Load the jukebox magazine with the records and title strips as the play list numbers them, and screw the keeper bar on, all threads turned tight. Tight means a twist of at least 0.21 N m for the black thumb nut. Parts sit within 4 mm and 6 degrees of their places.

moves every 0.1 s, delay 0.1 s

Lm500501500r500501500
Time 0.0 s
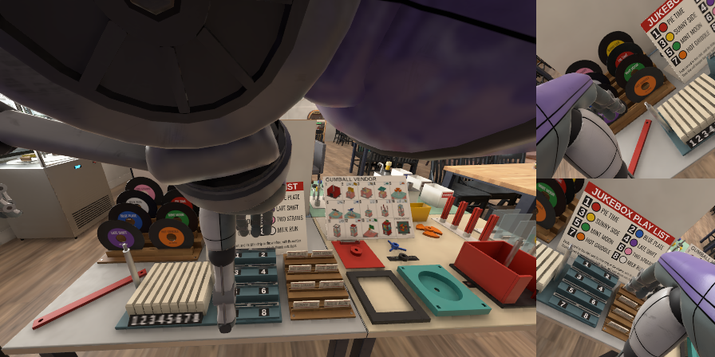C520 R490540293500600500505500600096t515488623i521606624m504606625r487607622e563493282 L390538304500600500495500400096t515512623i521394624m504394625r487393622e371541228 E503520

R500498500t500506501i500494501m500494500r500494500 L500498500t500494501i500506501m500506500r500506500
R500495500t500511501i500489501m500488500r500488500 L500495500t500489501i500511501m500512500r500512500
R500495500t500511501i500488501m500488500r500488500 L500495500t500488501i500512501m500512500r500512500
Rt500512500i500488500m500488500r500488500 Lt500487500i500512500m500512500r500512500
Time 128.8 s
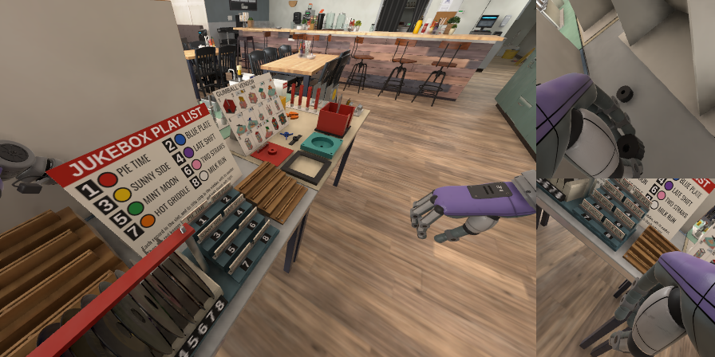C542 R580582301500600500410499544014t516532625i521561626m504561626r487562622e623535222 L378600346498600497444497417025t515473624i522434626m504433625r488440621e377544257 E506542

L500441500
L500439500
L500439500e502487509
L500440500
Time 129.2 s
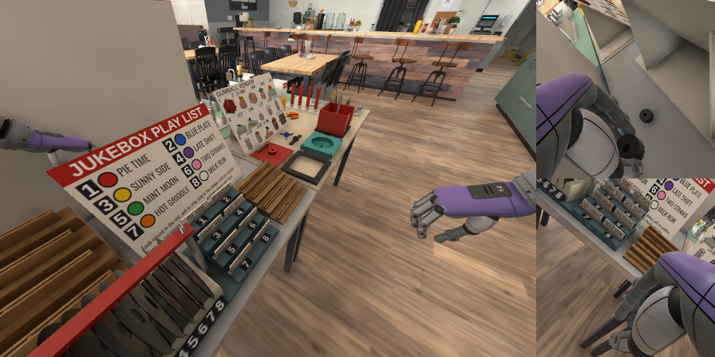C542 R580582301500600500410499544014t516532625i521561626m504561626r487562622e623535222 L378578346498600497444497417025t515473624i522434626m504433625r488440621e376539258 E506542

L502441499
L512443494500503500500
L522450488500506500500
L537468480499511500500
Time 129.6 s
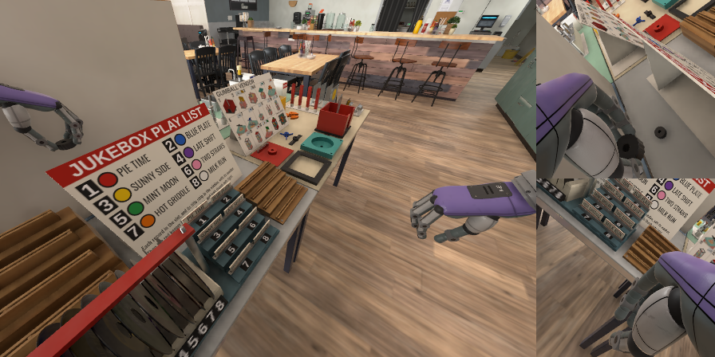C542 R580583301500600500410500544014t516532625i521561626m504561626r487562622e623535222 L380553345498600498443497418025t515473624i522434626m504433625r488440621e378535263 E506542

L548487474499514500500t502484496
L552498471500515500500
L554501470500516499500
L555504469499518499500
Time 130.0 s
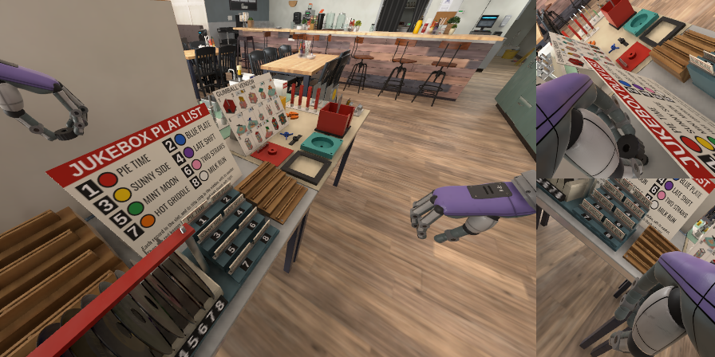C542 R580582301500600500410499544014t516532625i521561626m504561626r487562622e623535222 L401544333496600498427496431025t515473624i522434626m504433625r488440621e376533257 E506542

L554507470499520499500e496498490
L552511471499522499500e498498494
L551513471499524499500
L550515471499524498500
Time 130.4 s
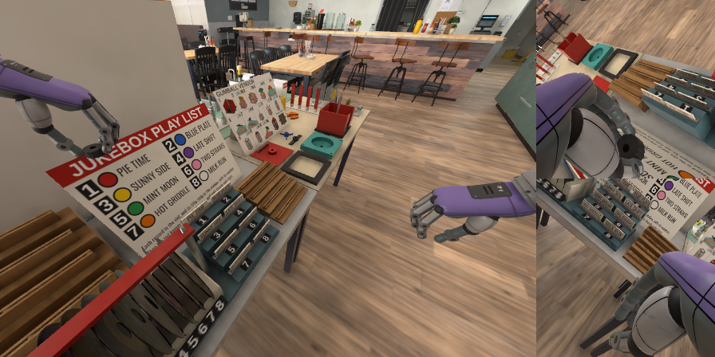C542 R580583301500600500410499544014t516532625i521561626m504561626r487562622e623535222 L423548320495600499410495456025t515474624i522434626m504434625r488440621e375533255 E506542

L548515472499524498500
L549515472499524499500
L549514472499523499500
L547514473499524499500
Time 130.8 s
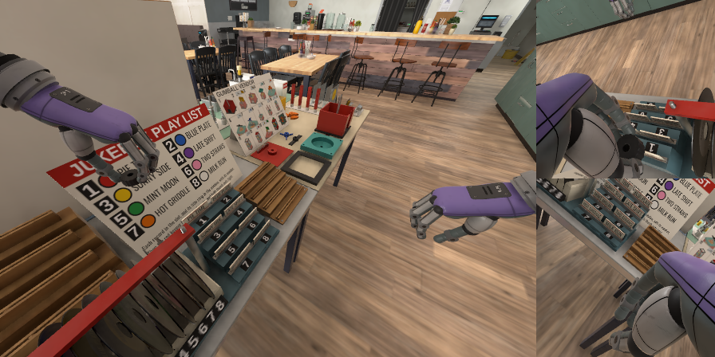C542 R580583301500600500410500544014t516532625i521561626m504561626r487562622e623535222 L441553310496600500401496486025t515474624i522434626m504434625r488440621e377536259 E506542

L542515476499522499500e514511526
L529519483500514499500e508510514
L514520491e503507502
L504514497e499504497
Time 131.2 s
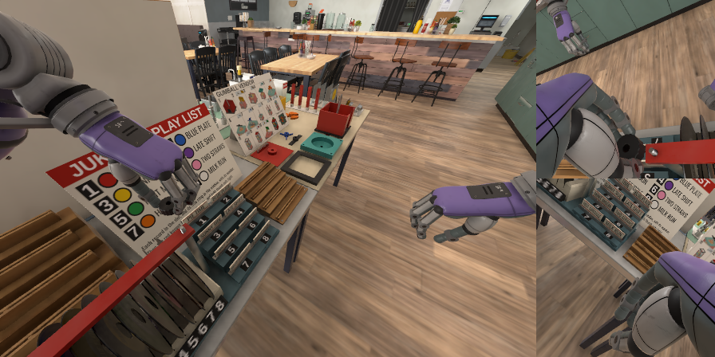C542 R580583301500600500410499544014t516532625i521561626m504561626r487562622e623535222 L458560299496600501401496515025t515474624i522434626m504434625r488440621e381541268 E506542

Le499500498
hold
hold
L500505497500500498500
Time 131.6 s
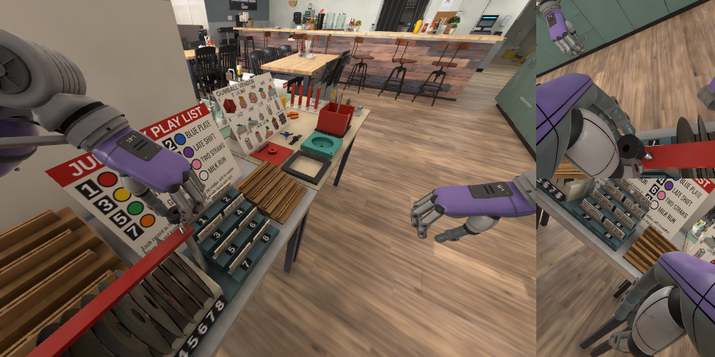C542 R580582301499600500410499544014t516532625i521561626m504561626r487562622e623535222 L459562299496600501401496515025t515474624i522434626m504434625r488440621e381541268 E506542

L500510495500500497500
L500511496
L500510499t503484496i498511497
L500508501
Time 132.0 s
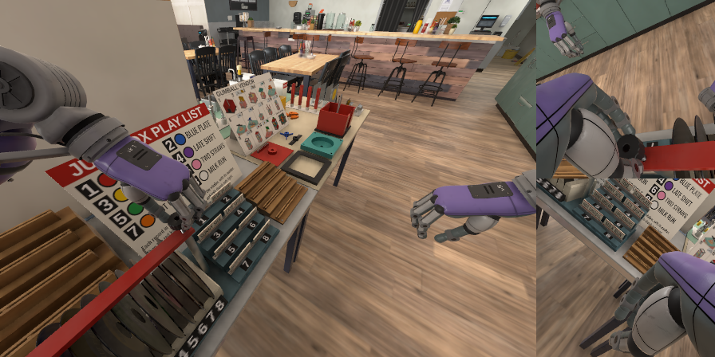C542 R580582301499600500410499544014t516532625i521561626m504561626r487562622e623535222 L459566298499600501401499515025t515474624i522434626m504434625r488440621e380541265 E506542

L500506500
L500505500
L500504500t501486496i500510497
L500504500t500489498i500509498m501503499
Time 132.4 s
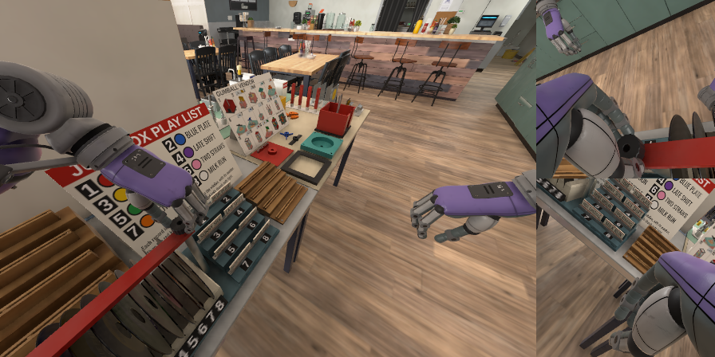C542 R580582301500600500410499544014t516532625i521561626m504561626r487562622e623535222 L459569298499600501401499515025t517474624i520433626m504434625r488440621e379542264 E506542

L500504500
L500503500t500489497
L500503500t500488497
hold
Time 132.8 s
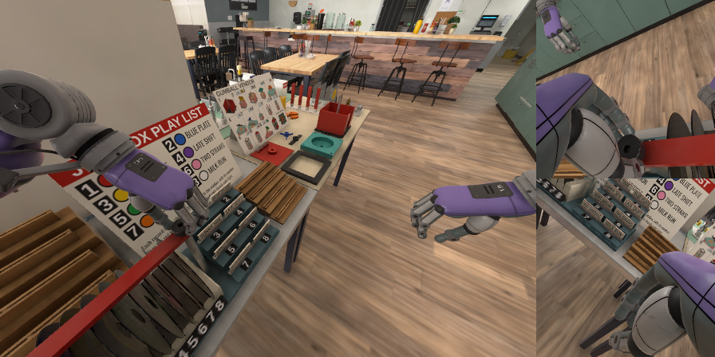C542 R580582301500600500410499544014t516532625i521561626m504561626r487562622e623535222 L459570298499600501401499515026t516474625i521434626m504434625r488440621e379542263 E506542

Lt500486497m500504499
Lt500485496i500510497
Lt500483495i499511496m500505498
Lt500487497i499508498m500504499
Lt500496500i500503500m500501500
Lt500501500i500499500m500499500r500499500
Lt500501500i500499500m500498500r500498500
Lt500502500i500498500m500498500r500497500
Lt500502500i500498500m500497500r500497500
Lt500505500i500493500m500495500r500493500
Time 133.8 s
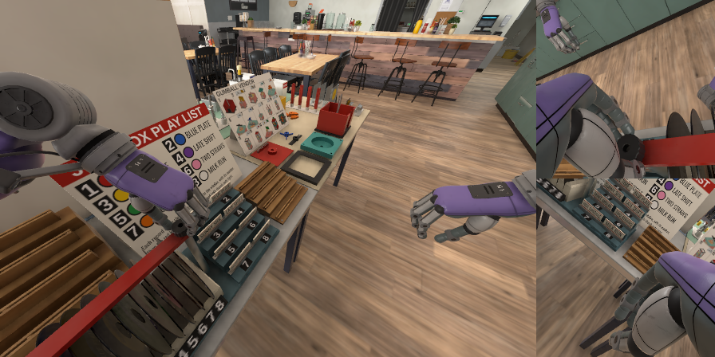C542 R580582301500600500410499544014t516532625i521561626m504561626r487562622e623535222 L459571298499600501401499515030t516477625i521431626m504432625r488437621e379542263 E506542

Lt500503500i500495500r500490500
Lt499502500
Lm500499500
L500498500
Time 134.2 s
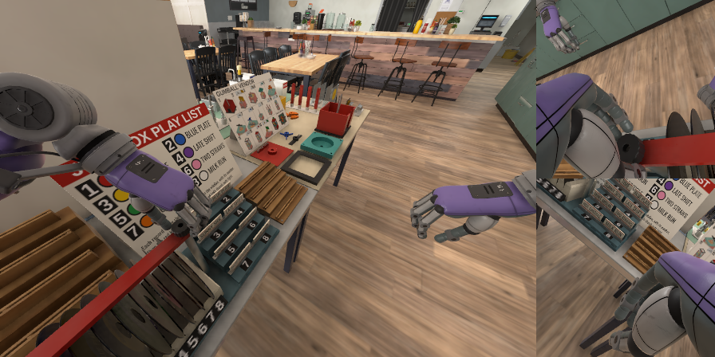C542 R580582301500600500410499544014t516532625i521561626m504561626r487562622e623535222 L459571298499600501401499515038t515480625i521426626m504427625r487427621e379542263 E506542

L500490500
L498481501500499500500
L493476505500493500500i500501500
L485476510500486500500
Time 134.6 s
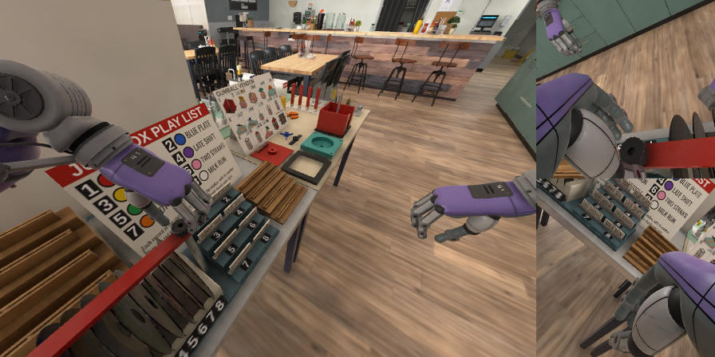C542 R580582301500600500410499544014t516532625i521561626m504561626r487562622e623535222 L458565298499600501401499514039t515480625i521426626m504427625r487427621e379541264 E506542

L477479514500479499500
L471482518500473499500
L468484520500470500500
L468485520500469500500
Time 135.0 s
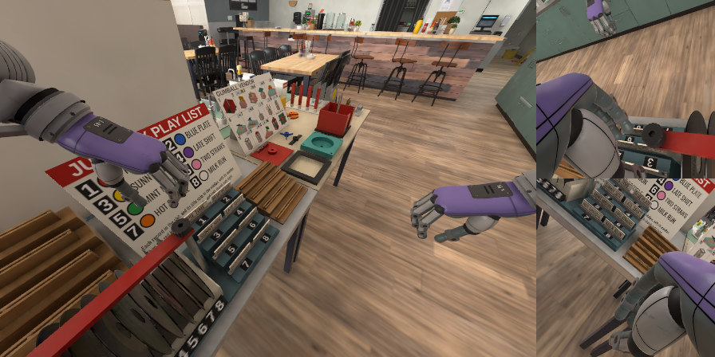C542 R580582301499600500410499544014t516532625i521561626m504561626r487562622e623535222 L450557304500600501401500486038t515480625i521427626m504427625r487427621e376536257 E506542

L469485520500470500500
L469485520500470500500
L469485520500470500500
L470485519500471500500
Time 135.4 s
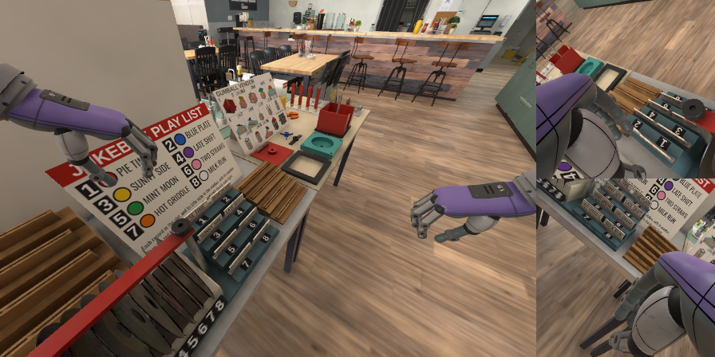C542 R580582301499600500410499544014t516532625i521561626m504561626r487562622e623535222 L435550313500600500421500439038t515480625i521427626m504427625r487427621e373529246 E506542

L476488516500476500500
L483492511501483500500
L491496506501491500500
hold
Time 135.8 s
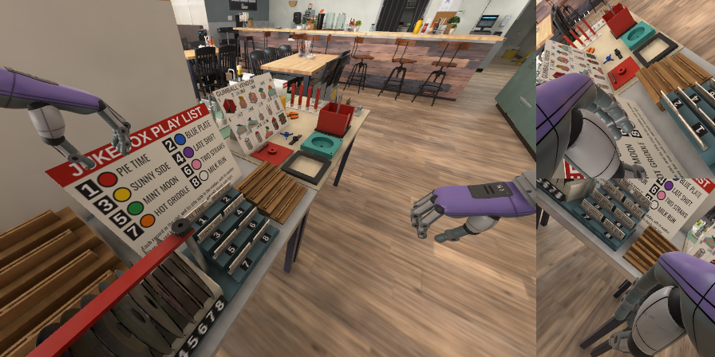C542 R580582301500600500410499544014t516532625i521561626m504561626r487562622e623535222 L425545319501600500444500417038t515480625i521427626m504427625r487427621e372528245 E506542

hold
hold
Lt504497500i500495500m500499500
Lt529483497i501478499m500486503r500494501
Lt549463485i503456491m500460501r499478502
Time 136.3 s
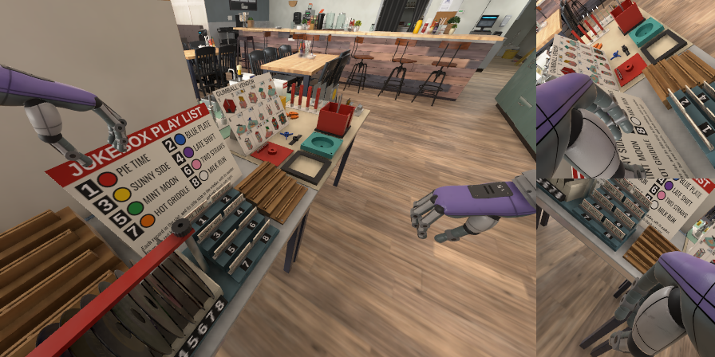C542 R580582301500600500410499544014t516532625i521561626m504561626r487562622e623535222 L425545320500600500444501417039t518479625i521424626m504426625r487426621e372528245 E506542

Lt546445468i505442475m500443492r497458496
Lt518439457m501444478r496446483
Lt490450463i502480486m501467482r497459480
Lt487474480i501491491m500486490
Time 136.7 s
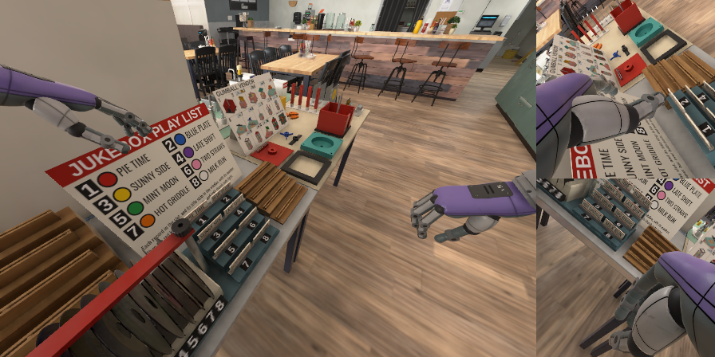C542 R580582301500600500410499544014t516532625i521561626m504561626r487562622e623535222 L425545320500600500444501417038t571414587i526363603m504360614r484373613e372528245 E506542

Lt493493496i501497497m500498499
Lt497504507i501506505m500526515r500508506
Lt493512514i502519516m500580511r503552518
Lt484517516i502524518m501600470r506593492
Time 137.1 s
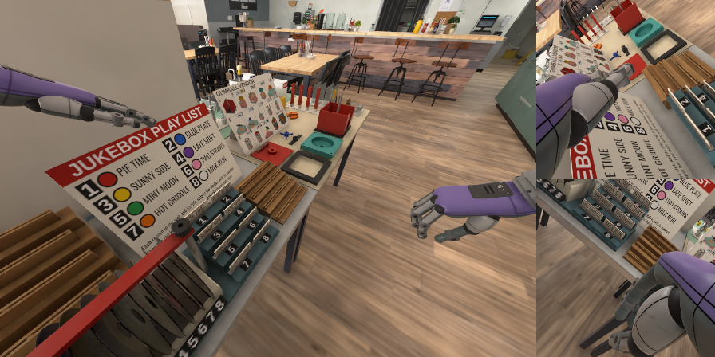C542 R580582301500600500410499544014t516532625i521561626m504561626r487562622e623535222 L425545320500600500444501417019t558401580i527363604m504372621r483369609e372528245 E506542

Lt477517511i502518512m501571443r506584451
Lt482511505m501525452r504542441
Lt490504500i500508504
Lt497503500m500500493r500499489
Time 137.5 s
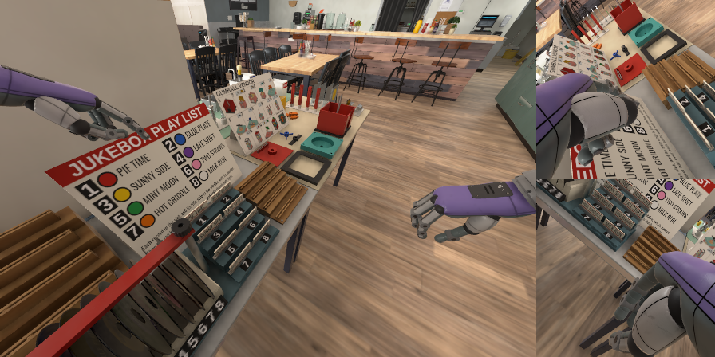C542 R580582301500600500410499544014t516532625i521561626m504561626r487562622e623535222 L425545320500600500444501417000t536418594i530384619m505461573r490463571e372528245 E506542

Lt500503501m500499495r500500496
L496499505501500500500r500500498
L490499514503500498500m500499498
L482498525506500496500t499500500
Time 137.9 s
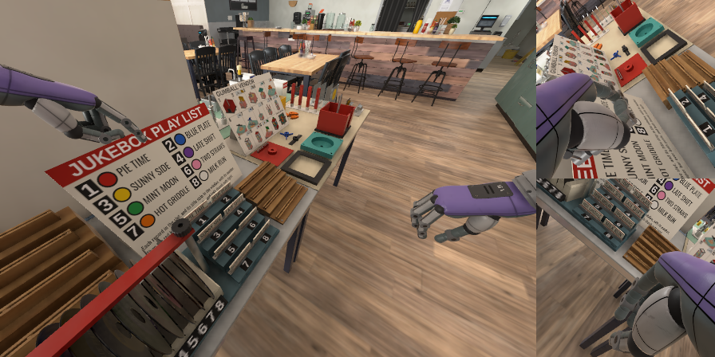C542 R580582301500600500410499544014t516532625i521561626m504561626r487562622e623535222 L425545320500600501444501417000t533422594i529390622m505460565r490463559e372528245 E506542

L473498536509500494500
L466498543508500494500
L462499544506500497500e504511523
L459499544504500499500e509513532
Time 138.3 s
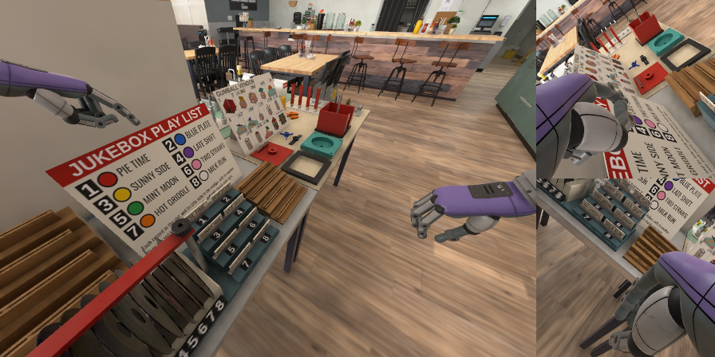C542 R580582301500600500410499544014t516532625i521561626m504561626r487562622e623535222 L412544337509599512445515418000t532422595i529390622m505460564r490463559e374532251 E506542

L457500541502500499500e512510536
L457504540e516508539
L458508539502499500500e519507540
L467522533e516507530
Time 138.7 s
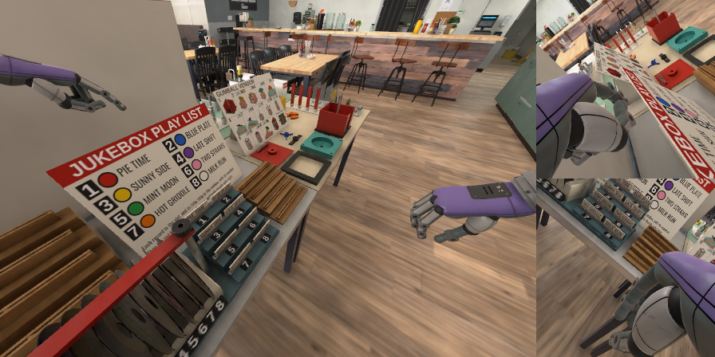C542 R580583301500600500410499544014t516532625i521561626m504561626r487562622e623535222 L396545353511598514445518419000t532422595i529390622m505460564r490463559e378535263 E506542

L479539521
L488548510
L496549503
L499549500
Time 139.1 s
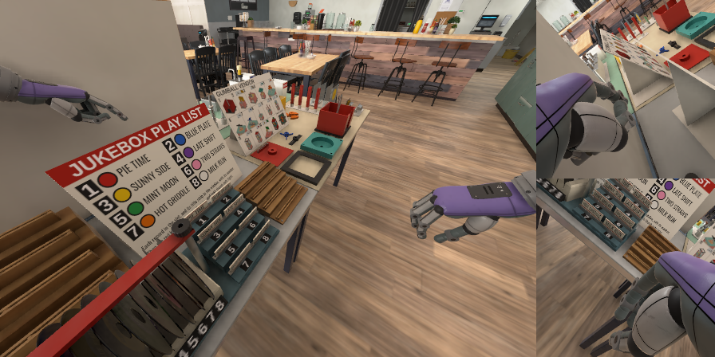C542 R580583301500600500410499544014t516532625i521561626m504561626r487562622e623535222 L386559363511598515445519419000t532422595i529390622m505460564r490463559e383540271 E506542

L500549500
L500548500
L500549500
L500549500
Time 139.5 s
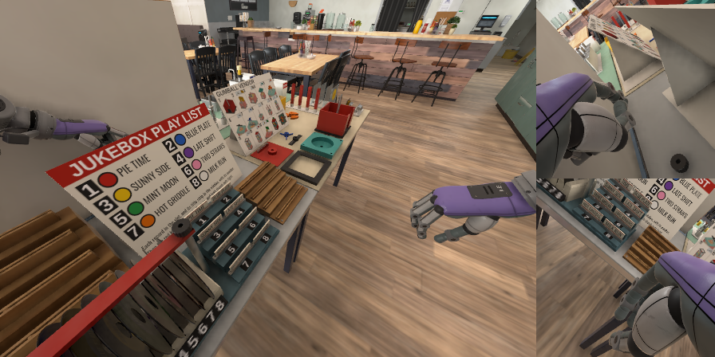C542 R580583301499600500410499544014t516532625i521561626m504561626r487562622e623535222 L386583363511598516445519418000t532422595i529390622m505460564r490463559e382549267 E506542

L500548500e504515500
L500542500e505513501
L500534500e506512502
L500522500
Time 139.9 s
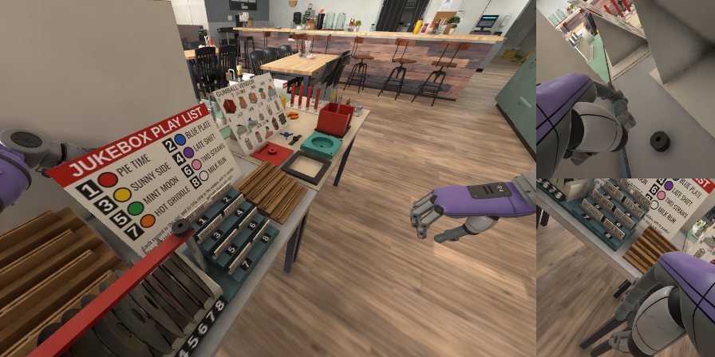C542 R580583301499600500410499544014t516532625i521561626m504561626r487562622e623535222 L386601363511598515445519418000t532422595i529390622m505460564r490463559e384554267 E506542

hold
L500502500
hold
hold
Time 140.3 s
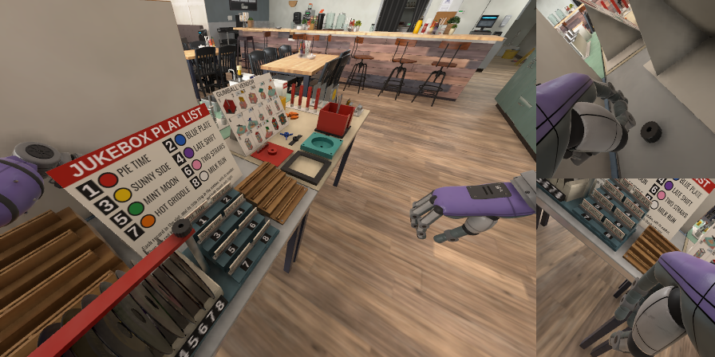C542 R580583301500600500410499544014t516532625i521561626m504561626r487562622e623535222 L386606363511598516445519418000t532422595i529390622m505460564r490463559e385556268 E506542

L500509500
L501519500
L501526500
L500528500
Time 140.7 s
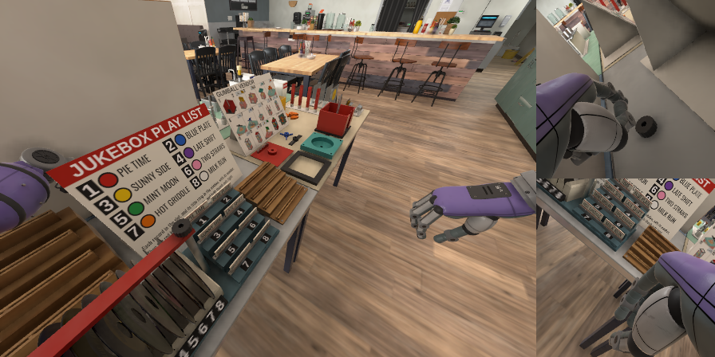C542 R580583301500600500410499544014t516532625i521561626m504561626r487562622e623535222 L386613363511598516445519418000t532422595i529390622m505460564r490463559e387559269 E506542

L500524500
L500519500
L500514500
L500511499
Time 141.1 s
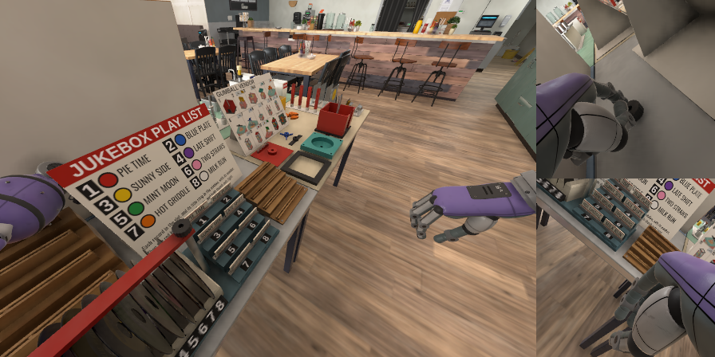C542 R580583301500600500410499544014t516532625i521561626m504561626r487562622e623535222 L386621363511598516445519418000t532422595i529390622m505460564r490463559e389563270 E506542

L498505496498500501500
L494499493496500503500
L492497490495500504500
L492496488494500504500
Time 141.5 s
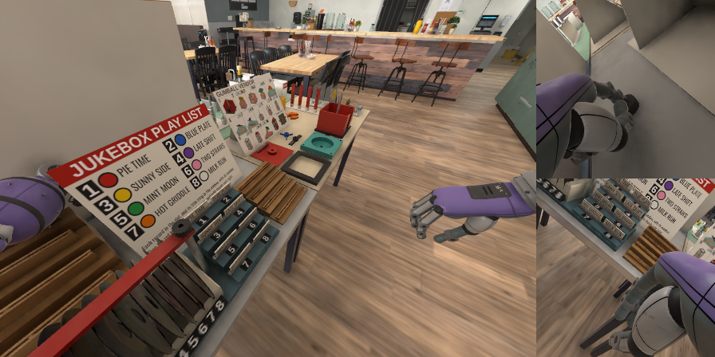C542 R580583301499600500410499544014t516532625i521561626m504561626r487562622e623535222 L384622361508599511445514418000t532422595i529389621m505460564r490463559e389562270 E506542

L490495485492500505500
L490495484492500506500
L489495485492500506500i499502500
L489495484491500505500
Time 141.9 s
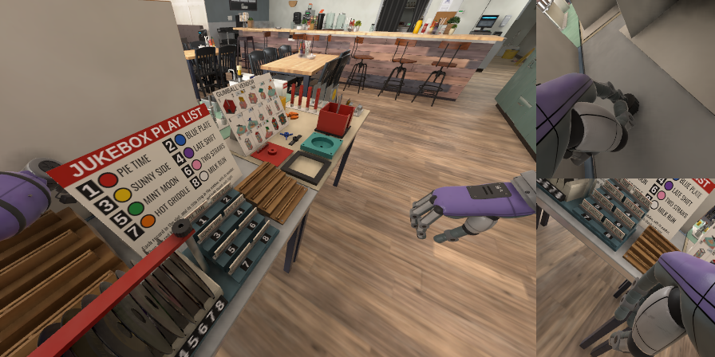C542 R580583301499600500410499544014t516532625i521561626m504561626r487562622e623535222 L379620354500600500445500417000t532422595i529388621m505460564r490463559e385558266 E506542

L490495485491500505500i499504501
L490496485492501506500
L490496486492501506500
L491497487492500505500
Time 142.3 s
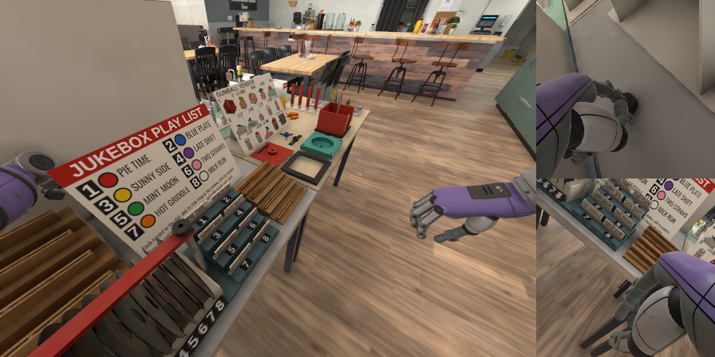C542 R580583301499600500410499544014t516532625i521561626m504561626r487562622e623535222 L375618347492599489445486418000t532422595i529389620m505460564r490463559e383554265 E506542

L493498489493500504500i500504502
L494497491495500503500
L497491495497500502500i500505502
L500484499e496490499
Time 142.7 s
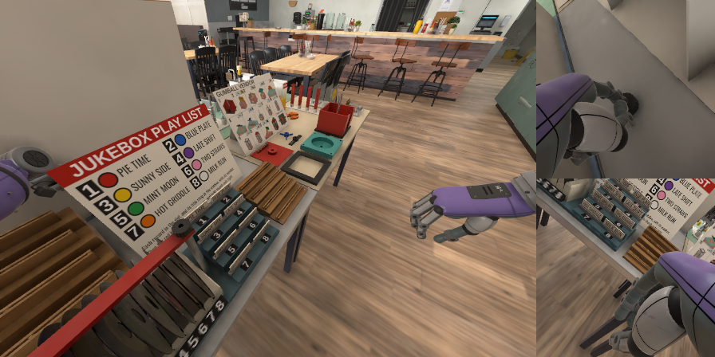C542 R580583301500600500410499544014t516532625i521561626m504561626r487562622e623535222 L372615343488598482446478419000t532422595i529392622m505460564r490463559e381552264 E506542

L503479503501502500500i500499500
L507480506504504499500i500498499
L510486508507508499500i500498499
L511491510509511498500
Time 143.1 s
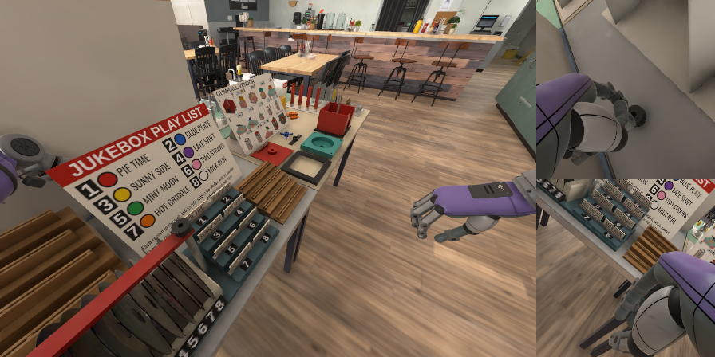C542 R580582301500600500410499544014t516532625i521561626m504561626r487562622e623535222 L375607345487598488441483422000t532422595i529391621m505460564r490463559e380549263 E506542

L513494511510513498500
L514496512511513498500
L514496512511512498500
L513495512511512498500
